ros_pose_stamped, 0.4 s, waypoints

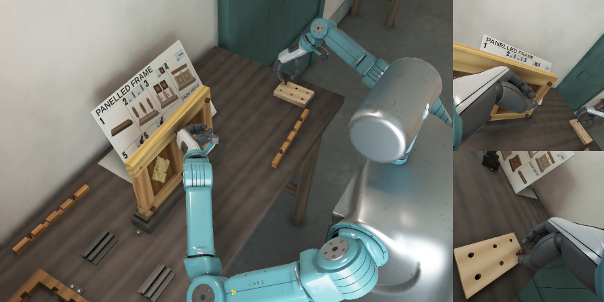R 580 -521 56, 0 0 -100, 87 50 0, 23, tips 15 28 124, 24 66 125, 7 66 125. L 580 -12 231, -1 -93 -37, -100 -1 4, 4, tips 16 -37 125, 21 -56 125, 4 -56 125. Base. Camera 25 758 1239, 35 -55 -76, -85 -53 0
right_pose: {position: {x: 0.5800, y: -0.5210, z: 0.0555}, orientation: {x: 0.499, y: 0.866, z: 0.000, w: 0.001}}
right_gripper: {position: 0.0228}
right_thumb: {thumb_x: 0.0146, thumb_y: 0.0279, thumb_z: 0.1241}
right_index: {index_x: 0.0243, index_y: 0.0657, index_z: 0.1252}
right_middle: {middle_x: 0.0068, middle_y: 0.0656, middle_z: 0.1249}
left_pose: {position: {x: 0.5803, y: -0.0123, z: 0.2310}, orientation: {x: 0.597, y: -0.574, z: 0.385, w: 0.407}}
left_gripper: {position: 0.0040}
left_thumb: {thumb_x: 0.0156, thumb_y: -0.0372, thumb_z: 0.1247}
left_index: {index_x: 0.0210, index_y: -0.0561, index_z: 0.1252}
left_middle: {middle_x: 0.0042, middle_y: -0.0563, middle_z: 0.1252}
base: {forward: 0.0000, left: 0.0000, turn_left: 0.000}

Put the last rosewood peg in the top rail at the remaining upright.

right_pose: {position: {x: 0.5805, y: -0.5205, z: 0.0416}, orientation: {x: 0.502, y: 0.865, z: 0.000, w: 0.001}}
right_gripper: {position: 0.0099}
right_thumb: {thumb_x: 0.0148, thumb_y: 0.0347, thumb_z: 0.1242}
right_index: {index_x: 0.0233, index_y: 0.0591, index_z: 0.1253}
right_middle: {middle_x: 0.0068, middle_y: 0.0587, middle_z: 0.1250}
left_pose: {position: {x: 0.5916, y: -0.0096, z: 0.2309}, orientation: {x: 0.595, y: -0.577, z: 0.383, w: 0.408}}
left_gripper: {position: 0.0060}
left_thumb: {thumb_x: 0.0155, thumb_y: -0.0371, thumb_z: 0.1247}
left_index: {index_x: 0.0209, index_y: -0.0564, index_z: 0.1258}
left_middle: {middle_x: 0.0041, middle_y: -0.0592, middle_z: 0.1260}
base: {forward: -0.0002, left: 0.0000, turn_left: 0.000}
